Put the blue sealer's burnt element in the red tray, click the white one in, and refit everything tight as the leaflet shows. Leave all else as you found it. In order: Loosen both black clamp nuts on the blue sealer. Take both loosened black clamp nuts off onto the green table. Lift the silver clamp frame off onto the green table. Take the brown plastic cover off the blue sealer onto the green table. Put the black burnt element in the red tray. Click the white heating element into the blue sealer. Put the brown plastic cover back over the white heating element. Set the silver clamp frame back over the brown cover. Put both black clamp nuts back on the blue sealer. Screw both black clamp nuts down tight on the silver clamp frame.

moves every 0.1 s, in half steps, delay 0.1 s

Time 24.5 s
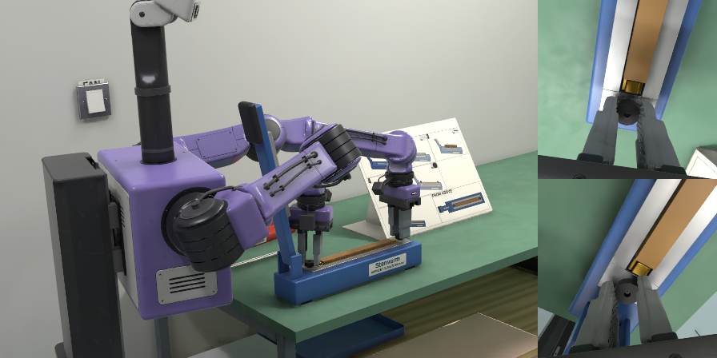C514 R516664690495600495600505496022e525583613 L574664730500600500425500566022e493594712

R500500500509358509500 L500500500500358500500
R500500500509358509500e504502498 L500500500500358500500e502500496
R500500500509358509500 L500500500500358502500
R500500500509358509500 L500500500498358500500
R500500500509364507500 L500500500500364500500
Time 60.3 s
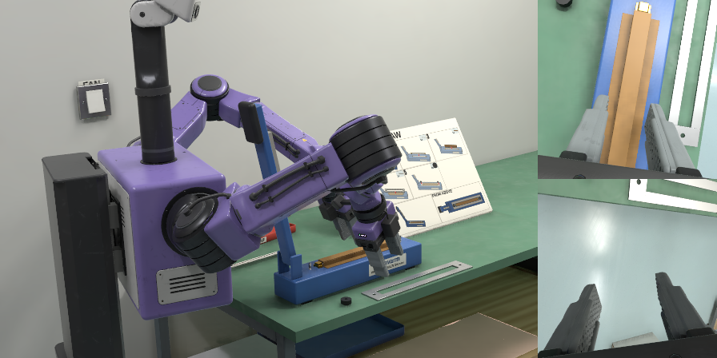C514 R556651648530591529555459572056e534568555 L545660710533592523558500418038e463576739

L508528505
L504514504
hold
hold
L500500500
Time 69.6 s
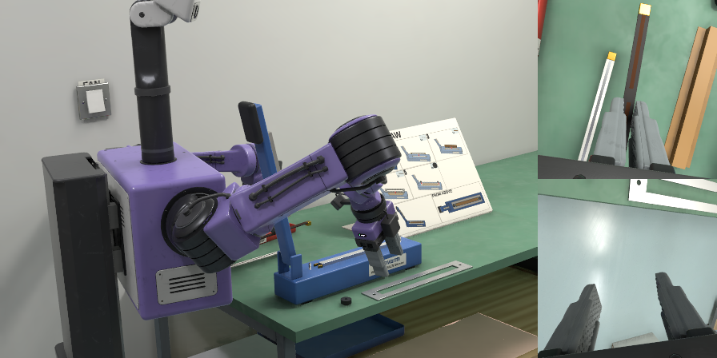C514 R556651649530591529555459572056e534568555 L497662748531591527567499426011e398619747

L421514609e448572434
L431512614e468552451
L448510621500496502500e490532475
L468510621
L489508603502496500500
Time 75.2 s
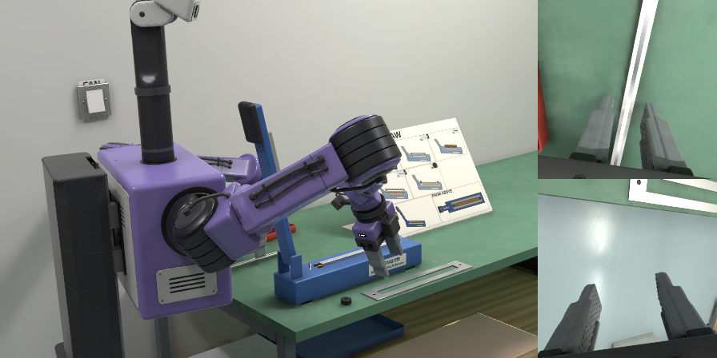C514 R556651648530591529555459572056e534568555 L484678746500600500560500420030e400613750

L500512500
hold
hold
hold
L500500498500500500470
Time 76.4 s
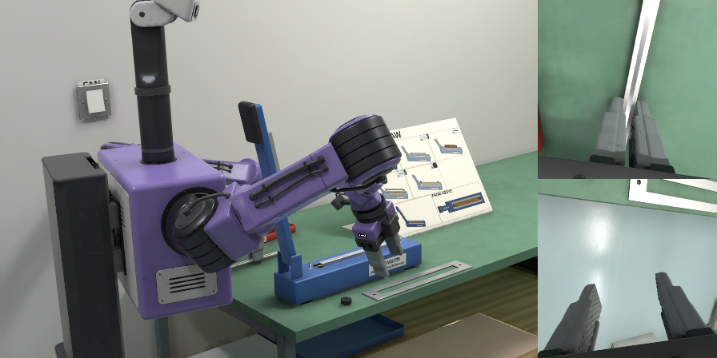C514 R556651648530591529555459572056e534568555 L484679746500600500560500420011e400613750

L558460475507502487500
L587460463507502485500
L605462455507502485500
L614462452507502485500
L618462450505502488500
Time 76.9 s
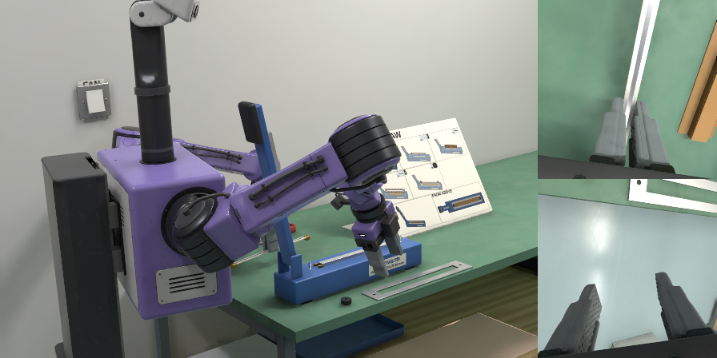C514 R556651648530591529555459572056e534568555 L499671739508600505559499419011e417596754

L618460450503502490500
L616458448501502492500
L614454446502502496500
L612452444500502500500
L607456437496502504500
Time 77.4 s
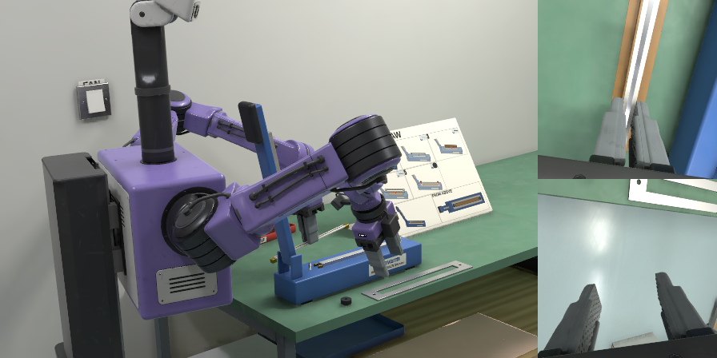C514 R556651648530591529555459572056e534568555 L523663728513599507558498418011e444579749

L603462431493500509500
L592480426489500515500e616492442
L578500425488500521500
L551520442488502519500
L527528466491500513500
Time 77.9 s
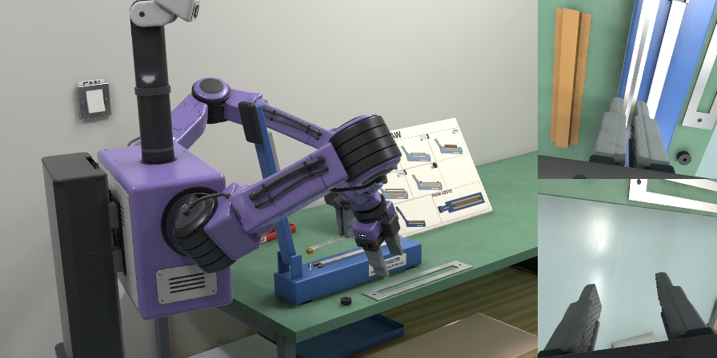C514 R556651648530591529555459572056e534568555 L542657715504600503558500418011e464576739

L509522487
hold
hold
hold
hold
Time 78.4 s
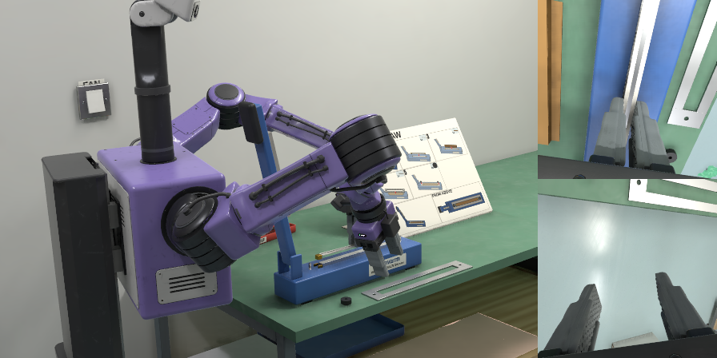C514 R556651649530591529555459572056e534568555 L545661710499600499558500418011e471579735

L500504500500502500500
L500508500500502502500
L500512500
L500510498
L498508498
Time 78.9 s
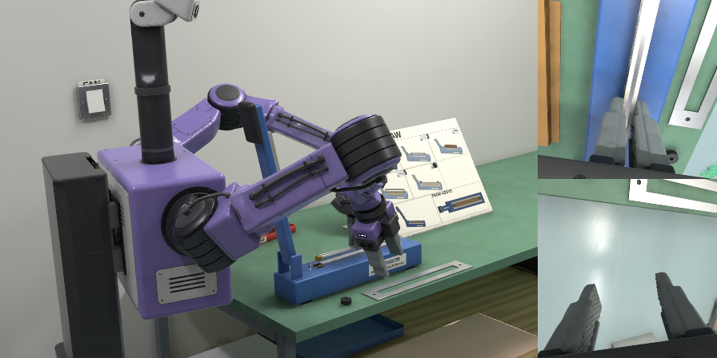C514 R556651648530591529555459572056e534568555 L545663710498600499557500418011e471579735

L496504496
L496504496500500498500
L498506498502500496500
L498508500502500496500
L498508500
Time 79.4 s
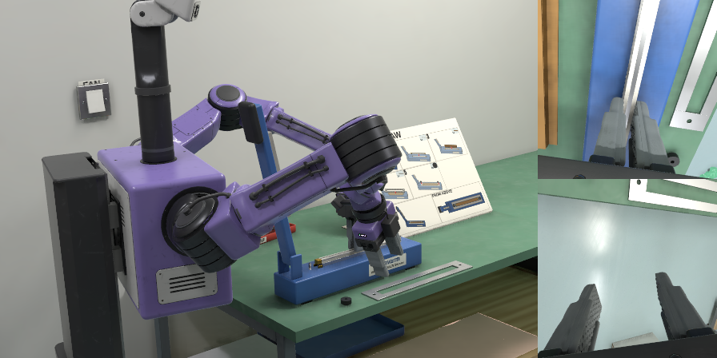C514 R556651648530591529555459572056e534568555 L545664710500600500557500418011e471579735

hold
L500502500500500500500
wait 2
L500506500
L500510500
L500510500
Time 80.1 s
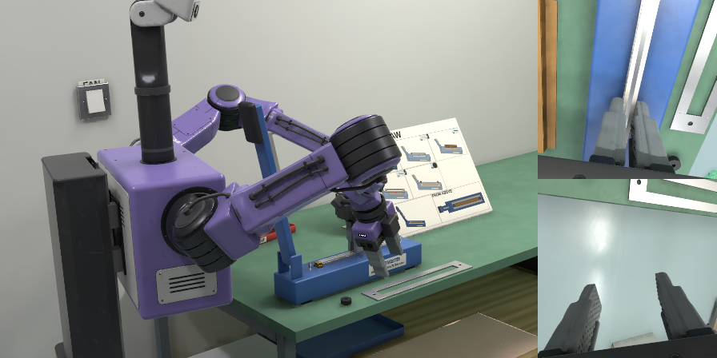C514 R556651648530591529555459572056e534568555 L545665710500600500557500418011e471579735

hold
L498504498
L498498498
L498496498
hold
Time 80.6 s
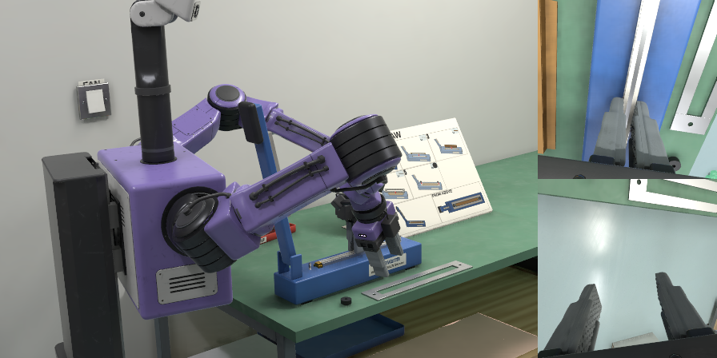C514 R556651649530591529555459572056e534568555 L545665710500600500557500418011e471579735

hold
L500496498500500500540
L500496498500500500540
L500498500500500500525
hold
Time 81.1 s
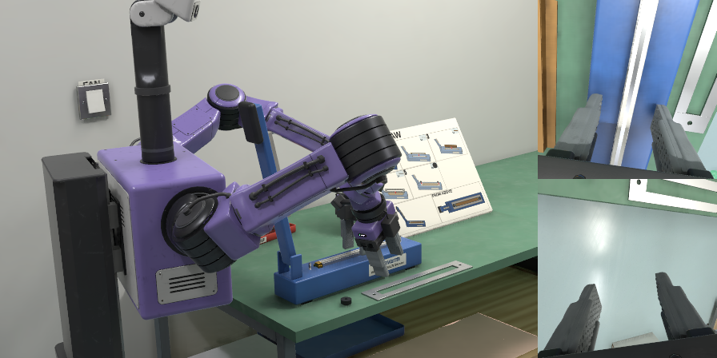C514 R556650648530591529555459572056e534568555 L545665710500600500557500418056e471579735

L500498502
L500490500
L498478500
L496464500
L488456505502500498500
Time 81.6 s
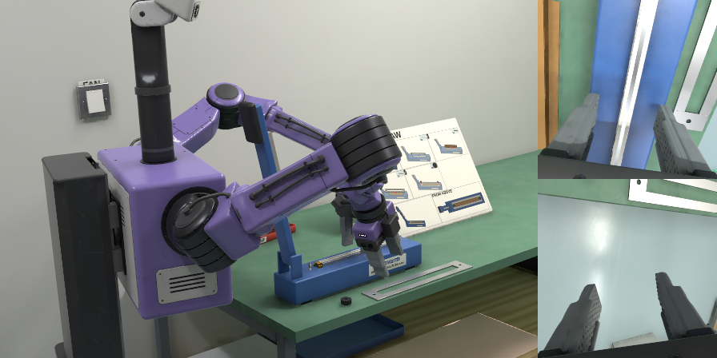C514 R556651648530591529555459572056e534568555 L545662710500600500557500418056e470578735

L469456519507500491500e452476522
L445466535513500483500e421478539
L424484549518500474500e394486553
L408500554522500470500e376498557
L402512556524500470500e370512553
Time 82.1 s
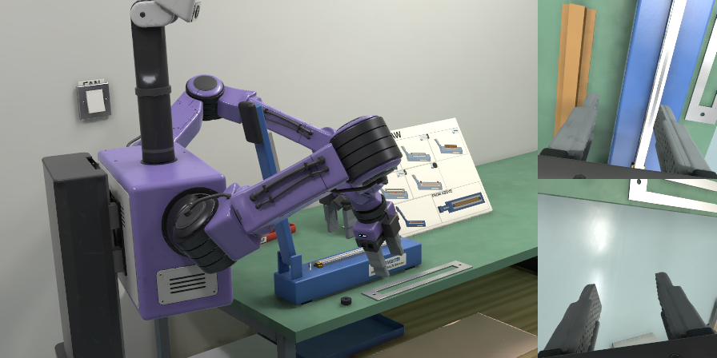C514 R556651648530591529555459572056e534568555 L533656718514599510557500418056e452574744

L406514554522500470500e369534547
L423510543518500474500e383544538
L442506531514500481500
L465502517
hold
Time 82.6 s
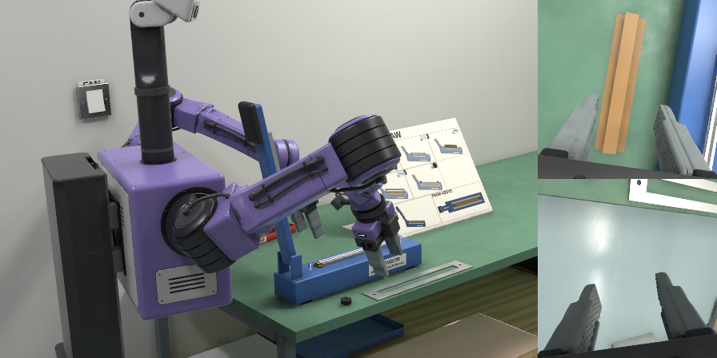C514 R556650649530591529555459572056e534568555 L517657727532592521557499418056e429582752

L496500502
hold
hold
L507522507500500500482
L515546513
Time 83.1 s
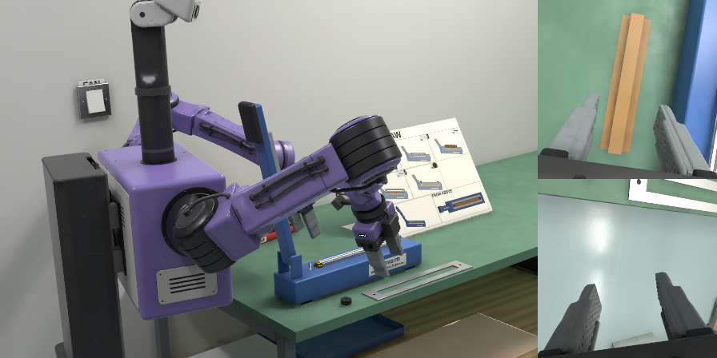C514 R556651648530591529555459572056e534568555 L517658727532592522557500418048e429582752

L526576520
L532592523500498500500
L528588522
L524572518500500498500e540522501
L517550513
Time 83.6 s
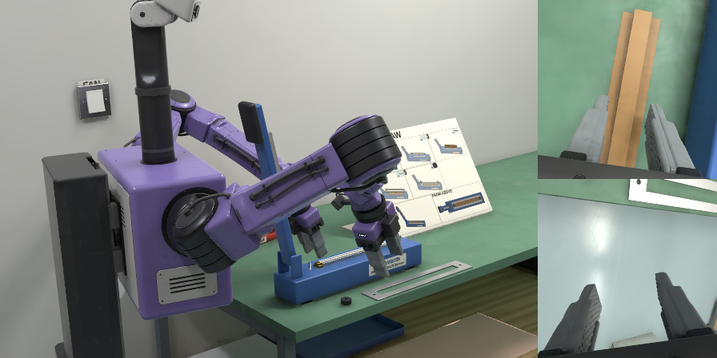C514 R556651648530591529555459572056e534568555 L523675732531592522558500418038e440584751

L511536509
L506520503
L502510502
hold
hold
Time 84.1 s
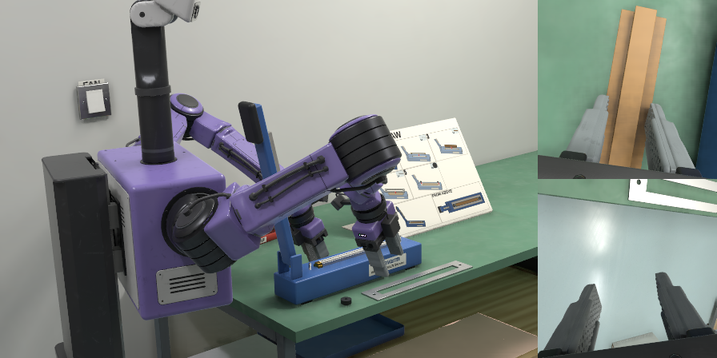C514 R556651648530591529555459572056e534568555 L525680733532592522558500418038e442586751

L500500500
L500500500500500500477
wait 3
L500498500
L500488500
L502474498
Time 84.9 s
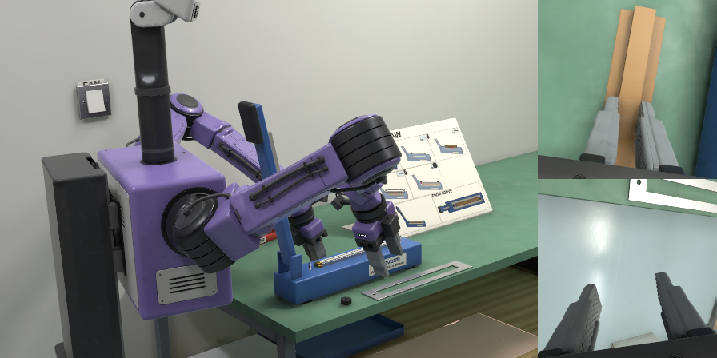C514 R556651648530591529555459572056e534568555 L525680733532592522558500418020e442586751

L509448491
L523426482
L539412467e523460482
L556410449e544452472
L569420434e567450460
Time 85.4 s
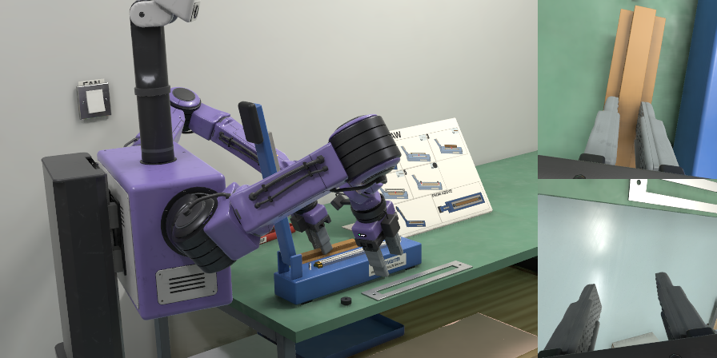C514 R556650648530591529555459572056e534568555 L529667729532592522558500418020e444579749

L576434423e580452451
L576462419e586466449
L568490426e584482451
L546516448e563500465
L524530472
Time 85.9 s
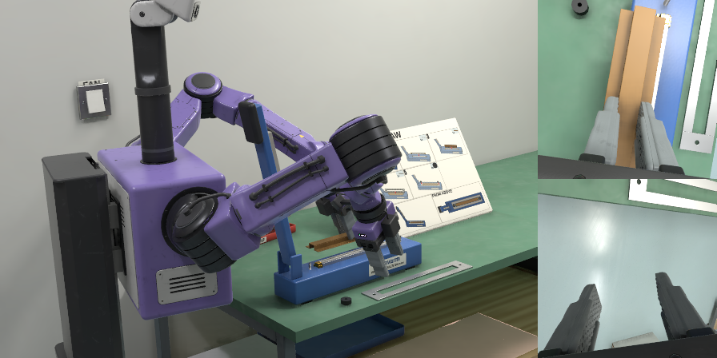C514 R556651648530591529555459572056e534568555 L544657713531592523558500418020e462572738

L507526489
hold
L500504500
hold
hold
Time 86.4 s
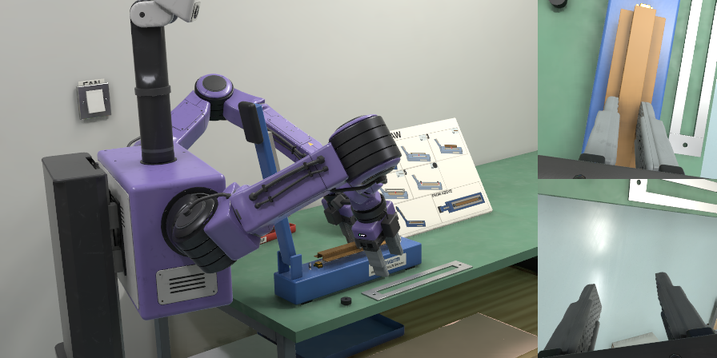C514 R556651648530591529555459572056e534568555 L546661711532592522558500418020e464573737

hold
L500504500
L498508500
L500510500
L500510500
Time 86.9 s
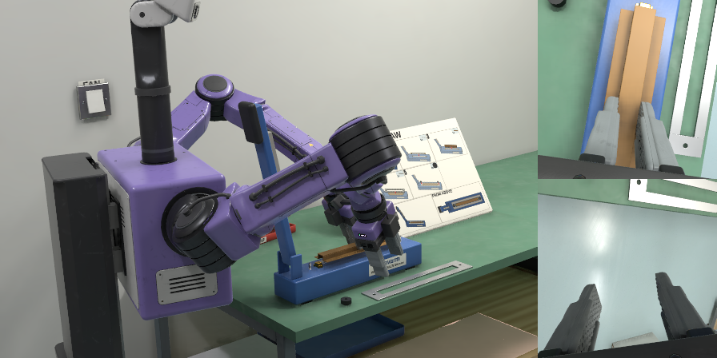C514 R556651648530591529555459572056e534568555 L546662711532592522558500418020e464574737

L500510500
L500512500
L500512500
L500512500
hold
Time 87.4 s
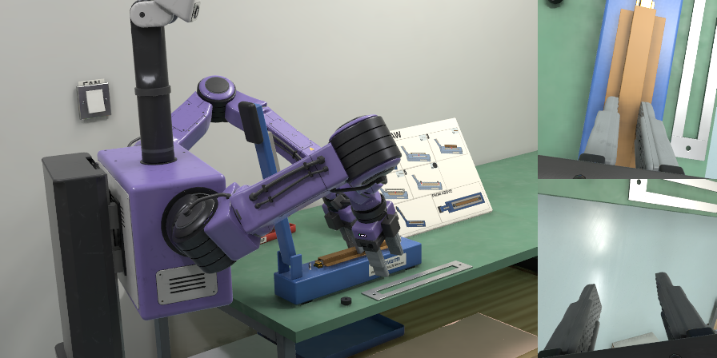C514 R556651648530591529555459572056e534568555 L546664711532592522558500418020e465574737

hold
hold
L498500500500500500536
hold
hold
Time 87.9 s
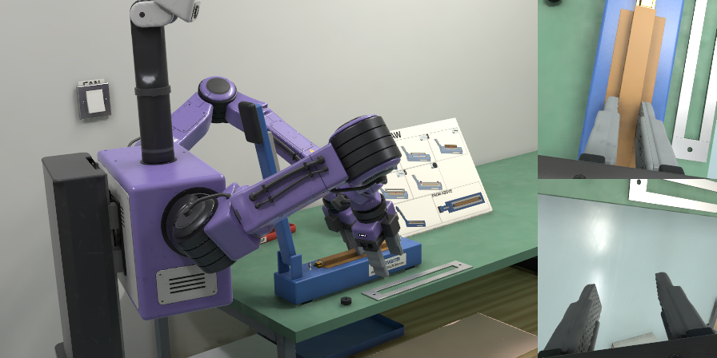C514 R556651648530591529555459572056e534568555 L546665711532592522558500418041e465575737

L500500500
L500498500
L498490496
L493478493
L493458487
L500442478e489474493
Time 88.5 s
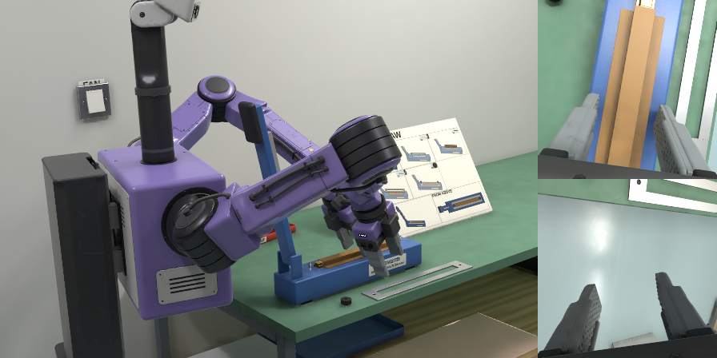C514 R556651648530591529555459572056e534568555 L546663710532592522557500418056e464573737

L527432462504500498500e514474475
L560432447505500494500
L589440438505500494500
L601448435505500492500
L590456442
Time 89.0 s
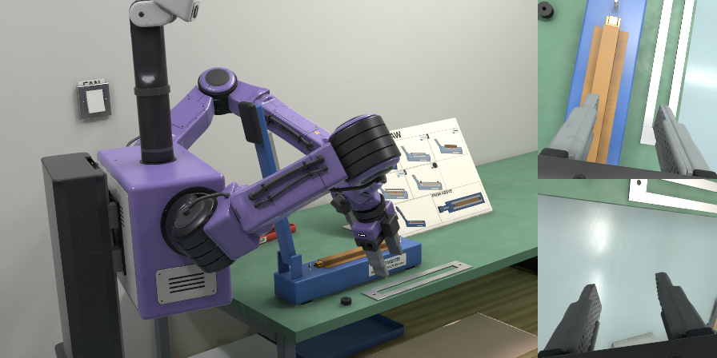C514 R556651648530591529555459572056e534568555 L556649701535591525558500418056e472568727

L566464454503500494500
L538476475
hold
L504496498
hold
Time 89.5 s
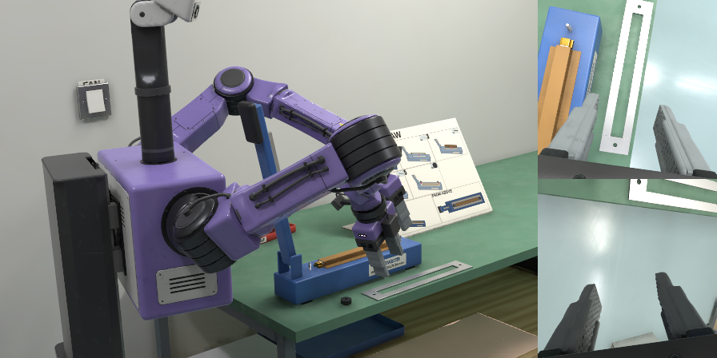C514 R556651648530591529555459572056e534568555 L567643693537589526558500418056e478567720

L500500500
L502504502500500500514
L508518505e508518505
L517538511
L532564517
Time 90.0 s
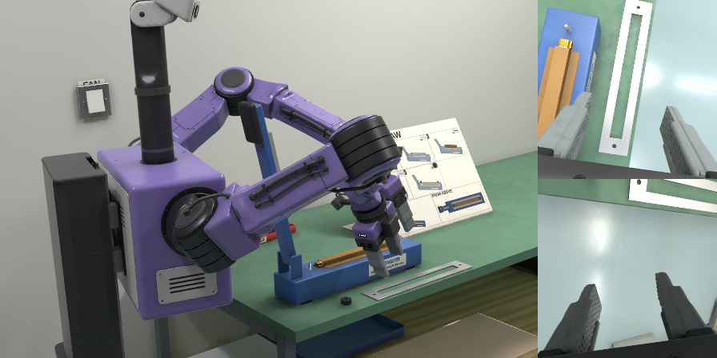C514 R556651648530591529555459572056e534568555 L567644694537589526558500418070e478568720

L544586520
L550600522500500498500
L550606524e541574487
L543604533e534578493
L535598537
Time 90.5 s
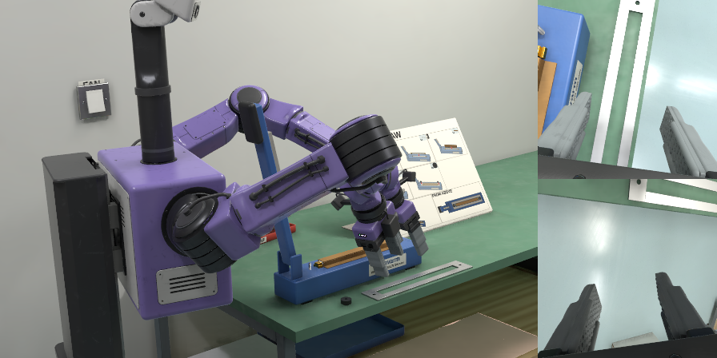C514 R556651648530591529555459572056e534568555 L577664698537589527558500418070e488584717

L527580532502502498500
L520558522
L515540515
L511528509
L506518505
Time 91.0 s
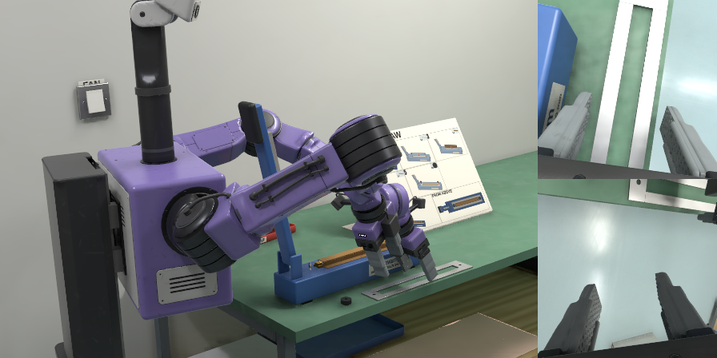C514 R556651648530591529555459572056e534568555 L582679704538589527557500418070e491593715

hold
hold
hold
L500500500500500500474
hold
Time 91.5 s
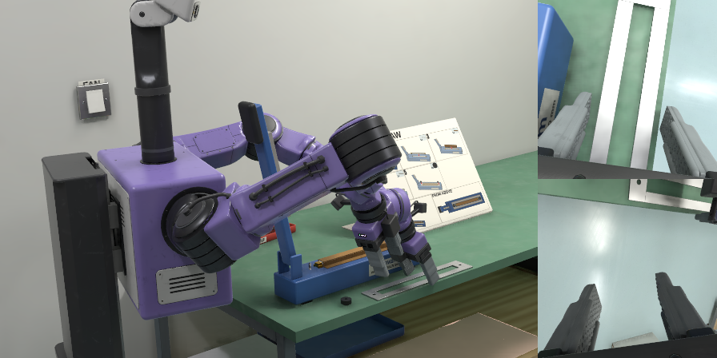C514 R556651648530591529555459572056e534568555 L583681704538588527557500418070e491594715

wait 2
L500498502
L500490502
L498476500
L491452493
L481430486e479454518
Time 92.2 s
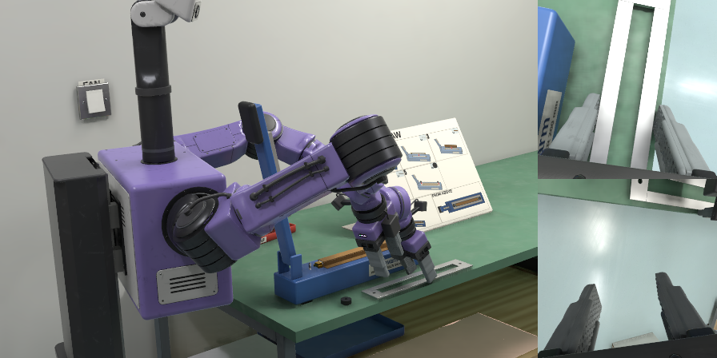C514 R556651649530591529555459572056e534568555 L583678705538589527557500418055e491592716

L456414482
L435410485
L416416501
L403430518498498500500
L396444533e415444563
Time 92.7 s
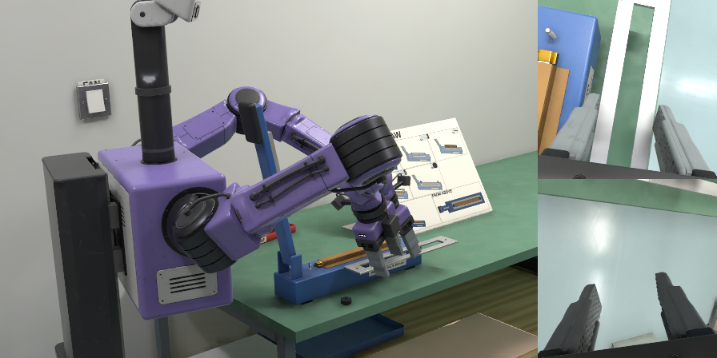C514 R556651648530591529555459572056e534568555 L569660703539588527557500418055e480576724

L393460539e411460566
L397484541500500502500
L407504536
L436520523
L465528511
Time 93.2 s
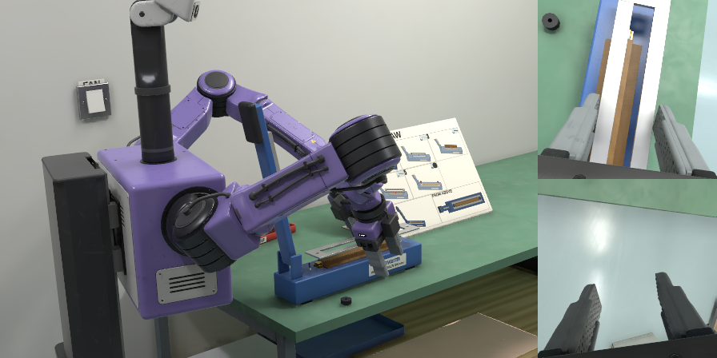C514 R556651649530591529555459572056e534568555 L549657711539588526557499418055e464571736

L486522503
hold
hold
hold
hold
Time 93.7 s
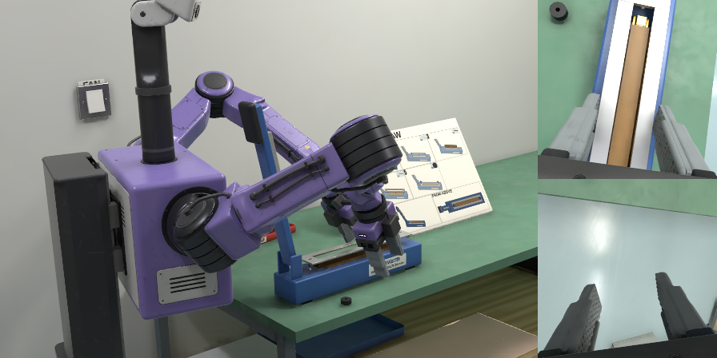C514 R556651648530591529555459572056e534568555 L547660712538589526558500418055e464571736

hold
L500500500
L500504500
L498508500
L498508498
L498508498
